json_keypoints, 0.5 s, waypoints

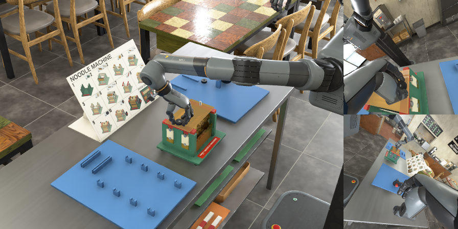R 467 -358 345, 0 -1 -100, 33 94 -1, 31, tips 17 23 123, 26 70 125, 6 70 125, -15 70 121. L 494 477 165, 1 1 -100, 84 54 2, 21, tips 18 -28 123, 25 -65 125, 6 -66 124, -14 -61 121. Base. Camera -262 1582 1172, 47 -66 -59, -81 -58 0
{"right": {"points": [467.1, -356.4, 464.7, 458.2, -381.7, 345.0, 475.1, -333.9, 344.4], "thumb": [16.7, 23.2, 123.3], "index": [25.7, 70.4, 124.5], "middle": [5.6, 70.3, 124.7], "ring": [-14.7, 70.4, 121.2]}, "left": {"points": [492.8, 475.9, 285.3, 511.6, 488.4, 165.6, 476.9, 466.2, 164.9], "thumb": [18.0, -27.8, 123.4], "index": [25.2, -65.2, 124.5], "middle": [5.6, -65.9, 123.9], "ring": [-13.8, -60.5, 121.3]}, "base": [0.0, 0.0, 0.000]}

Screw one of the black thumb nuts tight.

{"right": {"points": [468.9, -356.6, 463.5, 459.9, -381.8, 343.8, 476.7, -334.0, 343.2], "thumb": [16.7, 23.4, 123.3], "index": [25.7, 70.5, 124.0], "middle": [5.6, 69.9, 124.7], "ring": [-14.6, 69.9, 121.2]}, "left": {"points": [493.6, 472.9, 289.8, 506.9, 496.4, 170.4, 483.4, 454.2, 169.3], "thumb": [18.9, -23.4, 123.6], "index": [25.4, -69.1, 125.1], "middle": [5.6, -69.5, 124.0], "ring": [-13.8, -63.7, 121.3]}, "base": [0.0, 0.0, -0.002]}
